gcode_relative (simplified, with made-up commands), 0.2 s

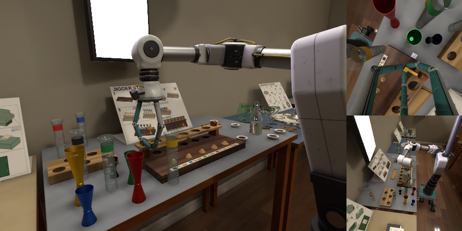R 413 279 92, 0 0 -100, 99 13 0, 11, tips 0 -9 200, 12 7 201, -12 6 201. Base. Camera -118 486 308, 86 -46 -21, -48 -88 -3

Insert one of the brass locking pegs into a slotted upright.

G91 G1 X-0.3 Y-0.8 Z-2.1 A0.0 B0.0 C0.0 S0.0
